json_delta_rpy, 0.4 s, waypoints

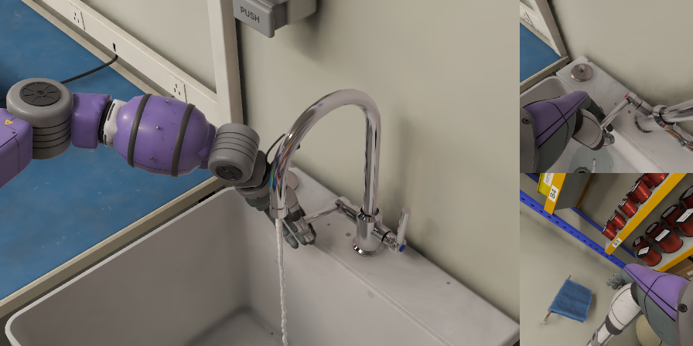R 521 30 1110, 62 78 -10, 75 -62 -21, 96, tips 15 -12 123, 21 106 124, 4 106 125, -13 107 122. L 490 596 901, 62 -26 -74, 30 -79 53, 3, tips 15 -38 125, 21 -56 126, 4 -56 125, -12 -56 122. Camera 722 -377 1923, -23 72 -66, 96 26 -5

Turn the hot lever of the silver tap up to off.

{"right": {"position": {"x": 0.0, "y": 0.0, "z": -0.1}}, "left": {"position": {"x": 1.4, "y": 2.5, "z": 12.0}, "rotation": {"roll": 0.2, "pitch": -0.1, "yaw": 0.1}, "grip": 0.00, "thumb": {"thumb_x": 2.2, "thumb_y": -18.9, "thumb_z": -7.0}, "index": {"index_x": -1.0, "index_y": 11.9, "index_z": -4.0}, "middle": {"middle_x": 0.0, "middle_y": 6.1, "middle_z": -1.9}, "ring": {"ring_x": 0.0, "ring_y": 6.6, "ring_z": 0.0}}}
